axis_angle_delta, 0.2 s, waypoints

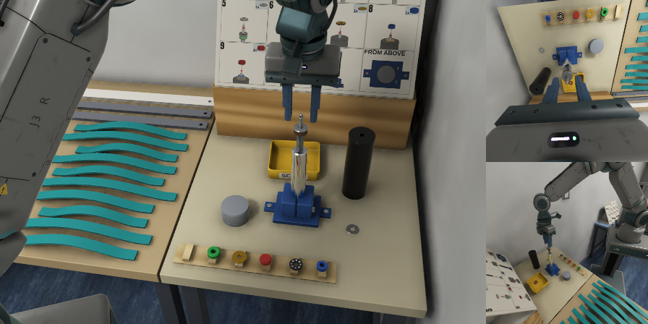R 391 -477 248, 1 -1 -100, 41 91 -1, 31. Base. Camera -243 -248 762, 72 -14 -68, -24 -97 -5

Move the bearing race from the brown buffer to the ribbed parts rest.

position: 0.0 0.0 -2.1; rotation: 0.58 0.81 -0.12 0.2
base: 0.0 0.0 0.0
